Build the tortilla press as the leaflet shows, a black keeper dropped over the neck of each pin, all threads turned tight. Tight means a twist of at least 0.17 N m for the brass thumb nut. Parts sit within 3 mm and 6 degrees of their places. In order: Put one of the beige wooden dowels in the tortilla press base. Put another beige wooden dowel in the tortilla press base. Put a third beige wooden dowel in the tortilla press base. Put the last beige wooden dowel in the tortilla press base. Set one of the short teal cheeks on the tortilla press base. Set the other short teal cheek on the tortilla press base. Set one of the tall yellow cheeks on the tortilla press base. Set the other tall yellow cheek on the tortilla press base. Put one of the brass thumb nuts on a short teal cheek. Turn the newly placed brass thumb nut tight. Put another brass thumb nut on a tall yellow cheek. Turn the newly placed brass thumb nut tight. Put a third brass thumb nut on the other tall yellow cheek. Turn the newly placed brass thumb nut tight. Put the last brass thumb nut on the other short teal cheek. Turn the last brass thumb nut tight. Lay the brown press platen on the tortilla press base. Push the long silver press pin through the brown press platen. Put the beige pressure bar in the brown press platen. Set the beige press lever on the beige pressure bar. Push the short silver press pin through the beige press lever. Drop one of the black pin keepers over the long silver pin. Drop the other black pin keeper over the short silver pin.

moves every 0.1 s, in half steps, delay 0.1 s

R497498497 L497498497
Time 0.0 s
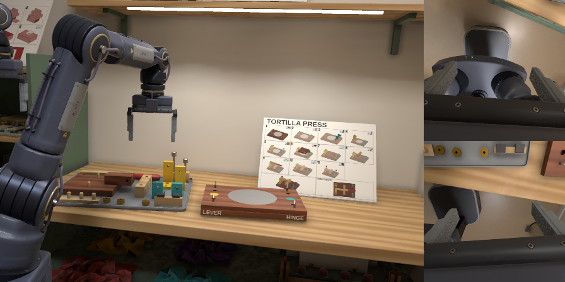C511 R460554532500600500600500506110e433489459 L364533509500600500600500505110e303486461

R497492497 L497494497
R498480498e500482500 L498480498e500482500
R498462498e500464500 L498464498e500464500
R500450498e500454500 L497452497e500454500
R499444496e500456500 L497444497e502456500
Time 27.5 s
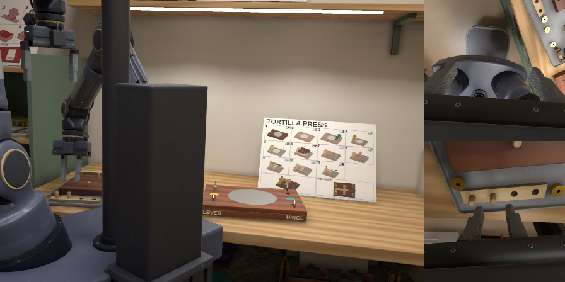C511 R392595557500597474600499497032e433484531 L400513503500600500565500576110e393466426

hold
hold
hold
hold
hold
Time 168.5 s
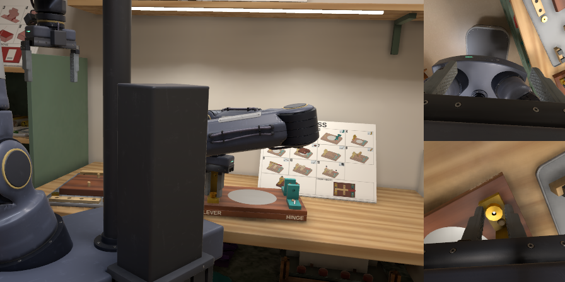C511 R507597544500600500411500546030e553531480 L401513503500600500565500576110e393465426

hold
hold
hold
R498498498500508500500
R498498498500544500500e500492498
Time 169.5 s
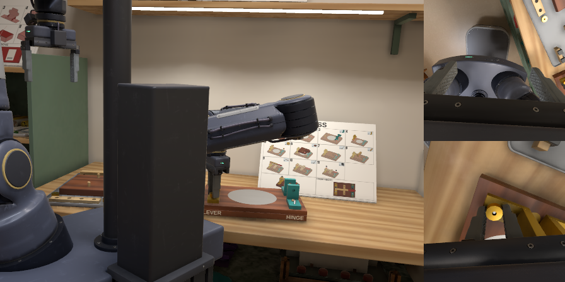C511 R507597543500600500471500596024e551526480 L401513503500600500565500576110e393465426

R498498498502606500500e492474500
R498498500500606502500
R498498500500606502500e490472500
R498498500502604500500
R498498500502604500500e488468502
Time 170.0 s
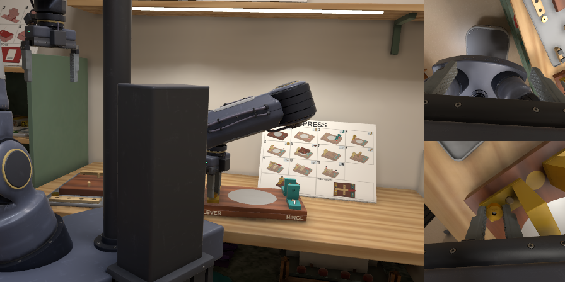C511 R507597543500600500562500578024e549518480 L401513503500600500565500576110e393466426

R498498500502606500500
R498498500502606500500e484466503
R498498500502606502500
R498498500502604502500e482468502
R498496500500606500500
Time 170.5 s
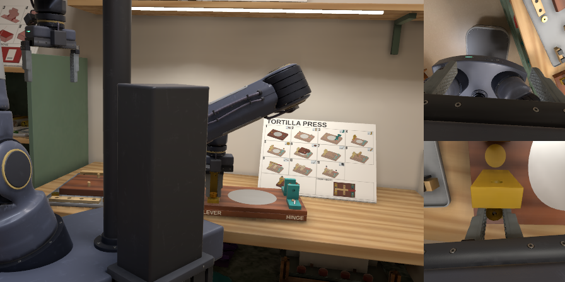C511 R507597543500600501600500493024e545509481 L401513503500600500565500576110e393466426

R498496500500606500500e479462508
R498496500500604500500
R500496500502606500500
R500496500502606500500e471458510
R500496500502606502500
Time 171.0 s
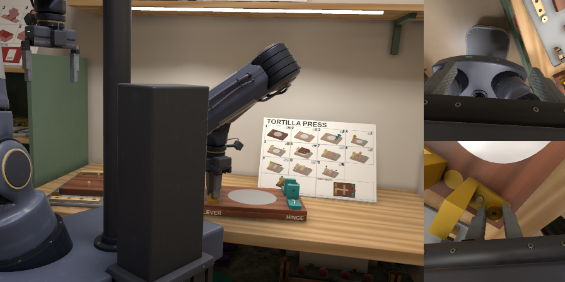C511 R507597543500600500550500414024e538498484 L400513503500600500565500576110e393465426

R500496500500606502500e466460513
R500496500500606500500
R500496500500606500500e457456519
R500496500500604500500
R500496500500598500500e454460522
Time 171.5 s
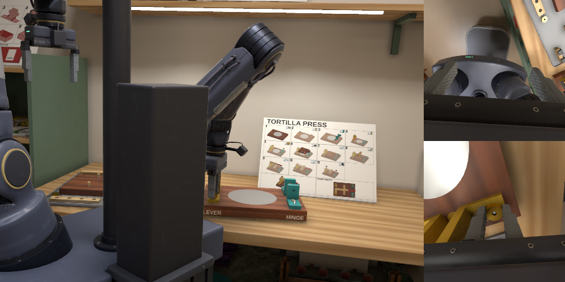C511 R507597543500600500457500410024e529487489 L400513503500600500565500576110e393465426

R500496500500564498500
hold
hold
hold
R500496498502500500510
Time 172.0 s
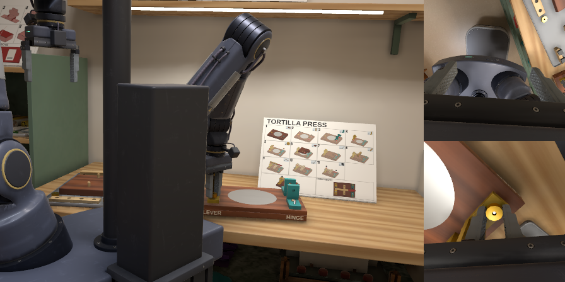C511 R507597543500600500427500432024e522481493 L400513503500600500565500576110e393466426

R500496498502500500507
hold
R500496498500498500500
hold
R500500498
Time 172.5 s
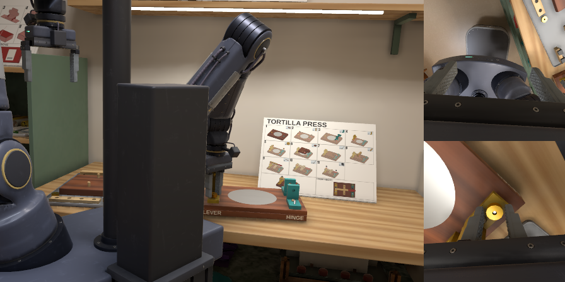C511 R507597544500600501427500432031e522481492 L400513503500600500565500576110e393465426

R498502498500476500500e517512494
R498500498500436500500
R499498496500406500500e546540476
R502498498500396498500e548546474
R500500498500396498500
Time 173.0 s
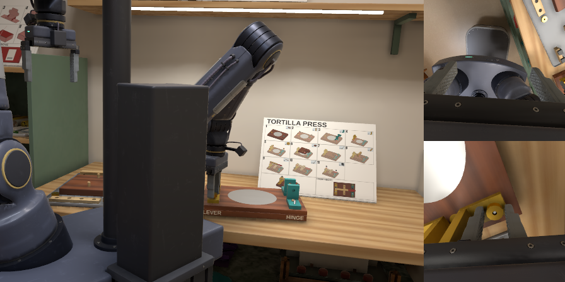C511 R507597543500600500469500405031e528486489 L400513503500600500565500576110e393465426

R498500498500396500500e539544481
R498498498500396500500
R500498498500396500500e534544485
R500498498500394498500
R500498498500396498500e529544490
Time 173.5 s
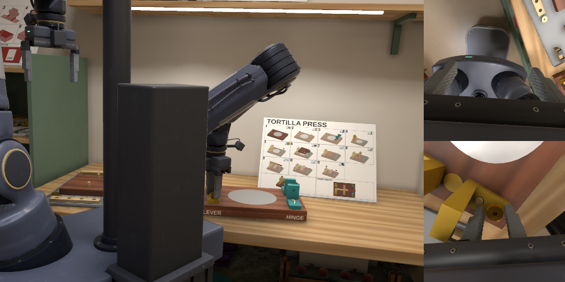C511 R507597544500600501561501421031e538498484 L401513503500600500565500576110e393466426

R500500498500394498500
R500500498500394500500e525542491
R498498498500396500500
R498498498500398500500e520536496
R498498498500398498500
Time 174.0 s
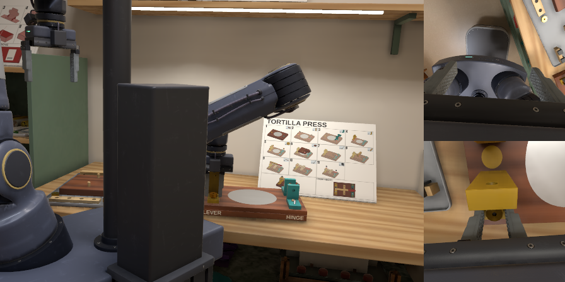C511 R507597544500600501600500506031e545509481 L401513503500600500565500576110e393466426

R500498498500394498500e516536499
R500498498500394498500
R500500498500396500500e513536495
R500500498500394500500
R498498498500392500500e512534499
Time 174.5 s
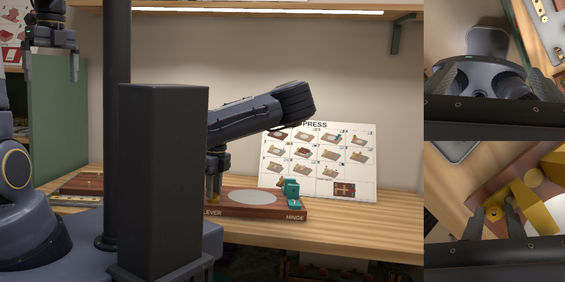C511 R507598543500600500552500585031e549518480 L400513503500600500565500576110e393466426

R498498498500394498500
R500500498500398498500e510530500
R500498498500394500500
R500498498500394500500
R498498498500394500500e508528500
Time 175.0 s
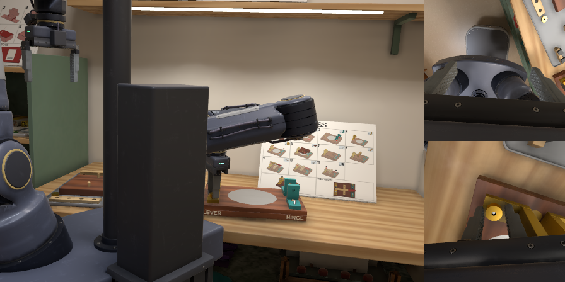C511 R507597544500600500459500591031e551526480 L401513503500600500565500576110e393466426

R498500498500394500500
R500498498502416500500
R500498498502460500500
hold
hold
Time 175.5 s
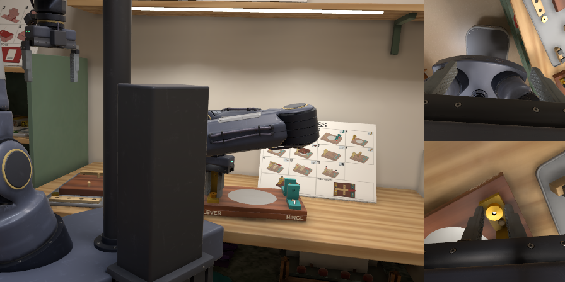C511 R507597543500600501411500546031e552531480 L401513503500600500565500576110e393466426

R498498498500502500469
R498498498
hold
hold
hold
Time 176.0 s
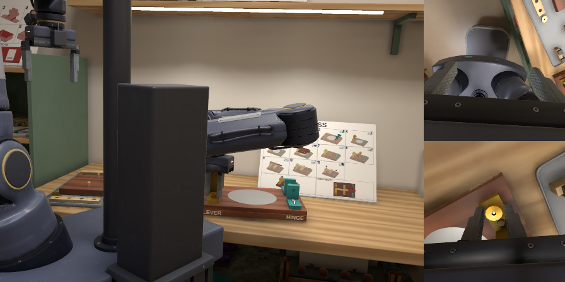C511 R507597543500600501411500546024e553531480 L401513503500600500565500576110e393466426

hold
R498498498500522500500e500502502
R498498498500564500500
R498498498500594500500e496480501
R498498498500604500500
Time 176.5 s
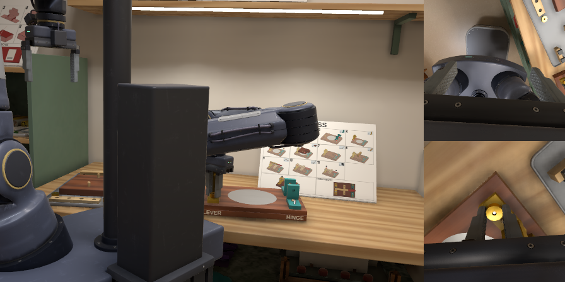C511 R507597543500600500429500571023e552530480 L401513503500600500565500576110e393466426

R498498498500606500500e494474501
R498498500500604500500
R498498500500606502500e492474500
R500498500502606502500
R500498500500604500500e492472500
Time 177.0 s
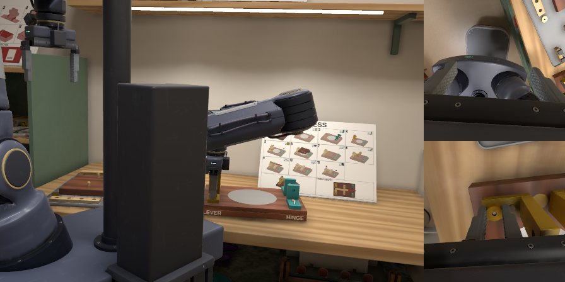C511 R507597543500600500519500598022e550523480 L401513503500600500565500576110e393465426

R500498500500604500500
R500498500500606500500e488468502
R500498498500606500500
R500498498500604500500e486468503
R500498498500604500500
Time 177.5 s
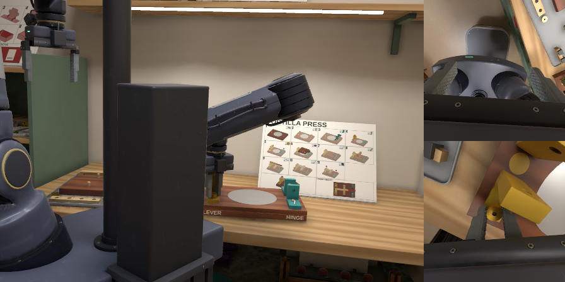C511 R507597543500600500592500540022e547514481 L400513503500600500565500576110e393465426

R498498498500606500500e483466506
R498498498500604500500
R498498498500604500500e481464506
R498498498500608502500
R498498498500606502500e477462509
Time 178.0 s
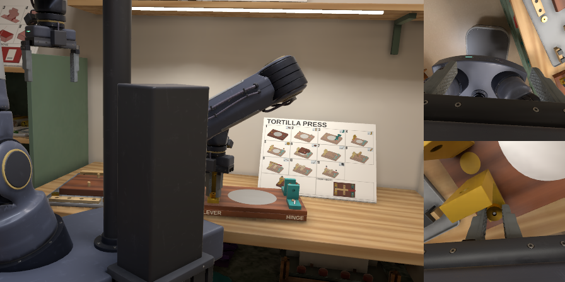C511 R507597543500600500585500447022e542505483 L401513503500600500565500576110e393466426

R498498498502606500500
R498498498502608500500e472460512
R498498500500610500500
R500498500500582502500
R500498500500542500500
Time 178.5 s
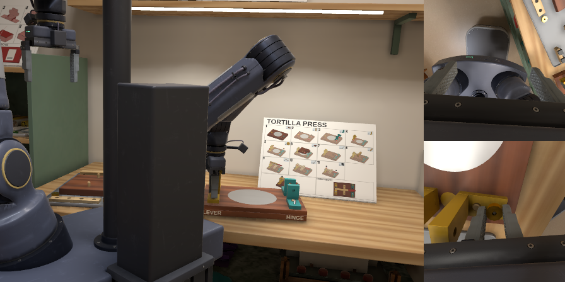C511 R507598543500600500507500400023e535494486 L401513503500600500565500576110e393465426

hold
hold
R498498500502544500500e488488502
R498498500502588502500
R500498500502606502500
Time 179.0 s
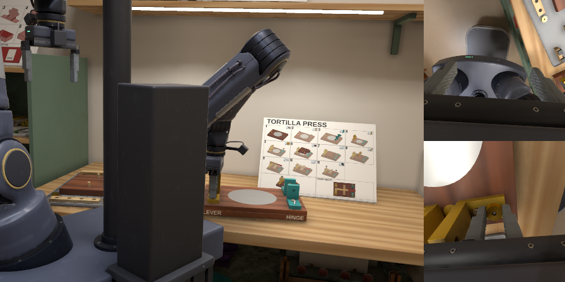C511 R507598543500600500477500403024e532490487 L401513503500600500565500576110e393465426

R500498500500602500500e454458522
R500498500500566500500
R500498498500524500500
hold
hold
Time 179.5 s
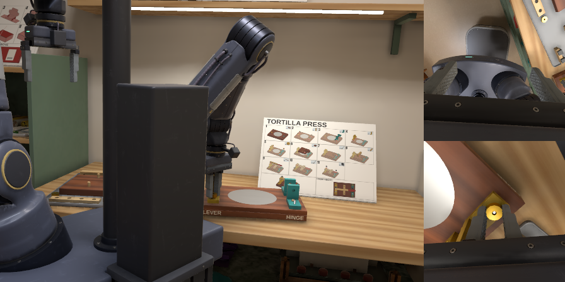C511 R507598544500600500427500432022e523482492 L400513503500600500565500576110e393466426

R500498498500500500511
hold
hold
hold
R500492498
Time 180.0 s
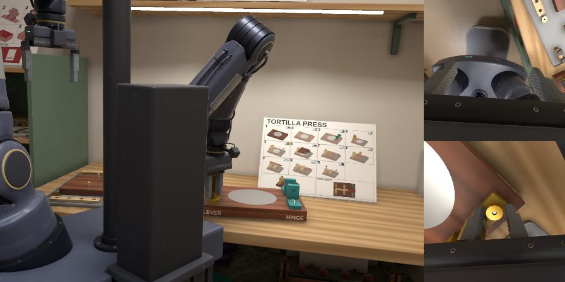C511 R507597544500600500427500432033e523482492 L400513503500600500565500576110e393466426

R500470498
R497444497502500500511e495498446
R491432496500494500500e501504438
R484434493500486500500e505512446
R476454495500474500500e509514467
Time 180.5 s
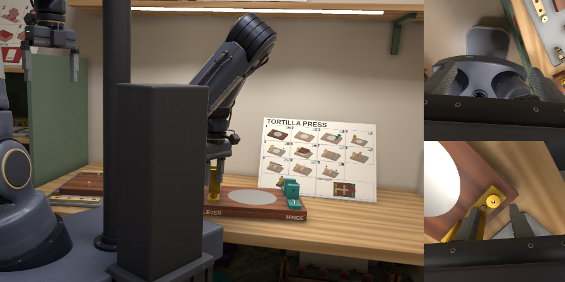C511 R506586543500600501429501430044e523482482 L400513503500600500565500576110e393465426

R472476496500466500500e514514487
R470490494498462500500e515512501
R468494493500462500500e513512503
R466494493500462500500e514510507
R466494493500462500500e514510509
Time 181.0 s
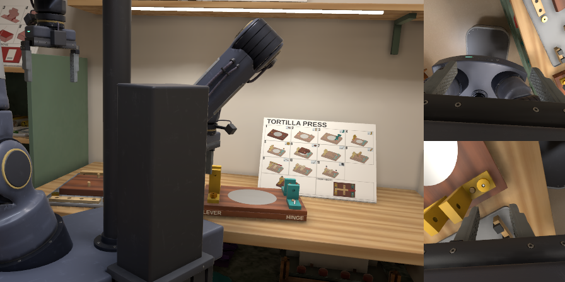C511 R499581542500600501454501411044e526486478 L400513503500600500565500576110e393465426

R466494493500462500500e515512511
R468494493500462500500e511512514
R468494495500462500500e512510516
R466494493500462500500e512508518
R466494493500462500500e510508520
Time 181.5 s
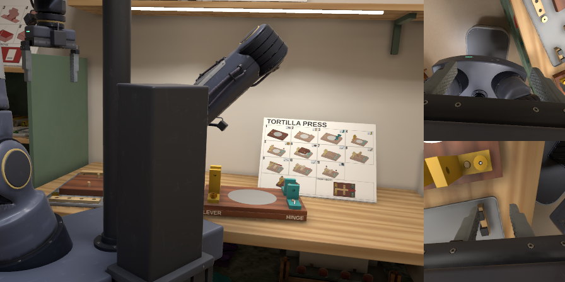C511 R490580541501600501489501401044e529488481 L400513503500600500565500576110e393465426

R466496493500462500500e509506523
R466496493500462500500e507506525
R466496493500462500500e506504527
R468498493498462500500e504502530
R466498493498462500500e503502532
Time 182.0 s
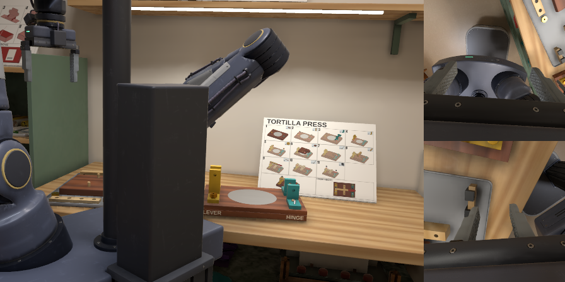C511 R481579539501600501524500403044e531490487 L400513503500600500565500576110e393465426

R466498495500462500500e500500531
R466498495500462500500e499496533
R466498493500462500500e497496533
R468500493500464500500e495496532
R468500493500464502500e493496532
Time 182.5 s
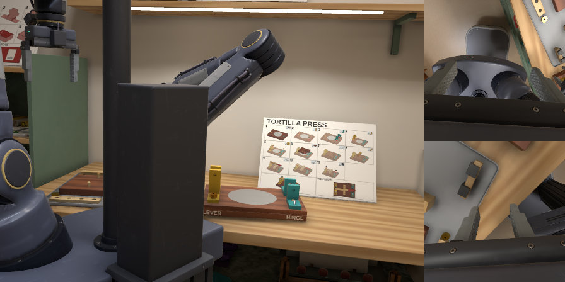C511 R472579538501600500557500418044e531489496 L400513503500600500565500576110e393466426

R466498493500462502500e491494535
R466498493500462500500e487492535
R466500493500462500500e483492534
R466500493500462500500e480490533
R466498493500462500500e478488533
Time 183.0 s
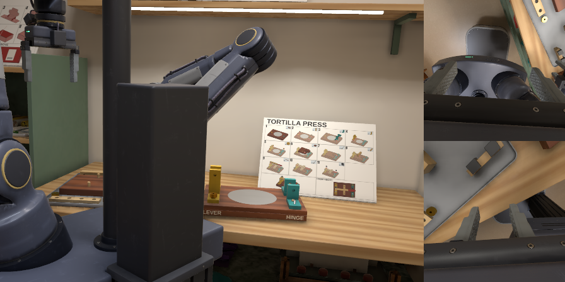C511 R463579537500600501581500442044e528487505 L400513503500600500565500576110e393465426

R468498493500462500500e476488532
R468498493500462500500e473486528
R466500493500462500500e471484527
R466498493500462500500
R466498493500462500500
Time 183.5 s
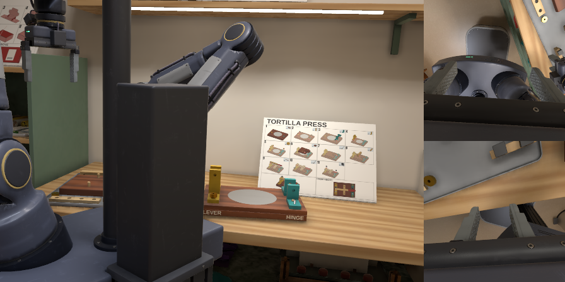C511 R454579535501600501597499474044e520484514 L400513503500600500565500576110e393465426

R466498493500462500500
R468500493500462500500
R468500495498462502500
R470498502500462500500
R471500510500462500500e456480505
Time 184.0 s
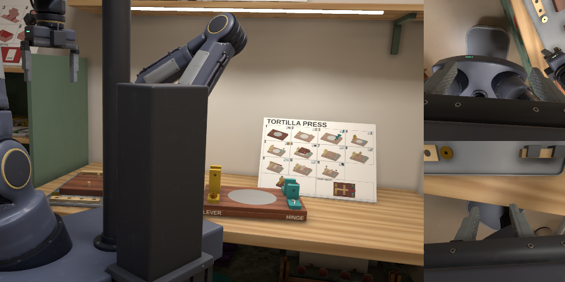C511 R445579535500600500600500510044e510478517 L400513503500600500565500576110e393465426

R477506515500462500500e449476499
R477510517500462500500
R479514517500462500500
R479514517500462502500
R479516519500462502500
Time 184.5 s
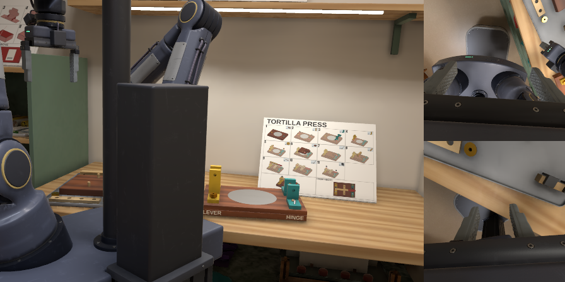C511 R439581539501600500590499544044e492470515 L400513503500600500565500576110e393465426

R479516519500462500500
R477516519500460500500
R479516517500460500500
R479514517500462500500
R479514517500462500500
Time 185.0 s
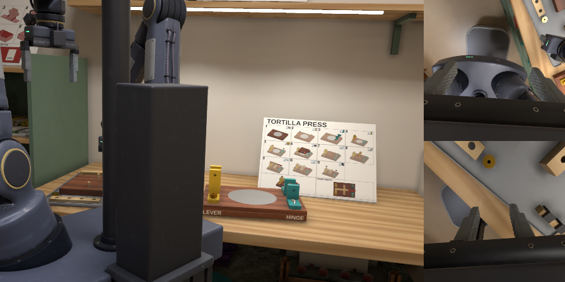C511 R433586544501600500569499572044e470466511 L400513503500600500565500576110e393465426

R479514517500462502500
R481516516500462502500
R481514516500464500500
R479514517502462500500
R479514517502462500500
